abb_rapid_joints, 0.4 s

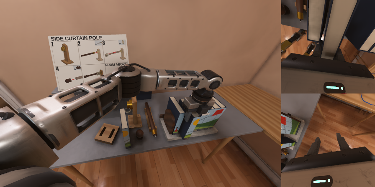R joints 100 102 -83 138 -104 85 56, 343 -398 1104, 47 -17 -87, -34 -94 0, 54. L joints 86 -3 -92 58 88 -86 -85, 501 -58 974, 0 0 -100, 56 -83 0, 35. Torso joints 471. Base. Head 24 37. Camera 120 36 1358, 73 33 -60, 41 -91 0
T_ROB_R: MoveAbsJ [99.6,101.6,-83.0,137.9,-103.9,85.4,55.5], vmax, fine, tool0;
T_ROB_R: g_MoveTo 53.8;
T_ROB_L: MoveAbsJ [85.9,-3.4,-92.0,57.6,87.8,-86.2,-85.0], vmax, fine, tool0;
T_ROB_L: g_MoveTo 34.9;
Set_torso [470.6];
Set_base [0.0,0.0,0.0];
Set_head [24.4,37.1];

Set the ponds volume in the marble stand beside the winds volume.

T_ROB_R: MoveAbsJ [99.8,101.6,-82.8,137.9,-103.6,85.6,55.4], vmax, fine, tool0;
T_ROB_L: MoveAbsJ [85.5,-2.4,-94.6,59.2,87.6,-84.2,-84.2], vmax, fine, tool0;
T_ROB_L: g_MoveTo 0.3;
Set_torso [469.3];
Set_base [0.1,0.0,0.0];
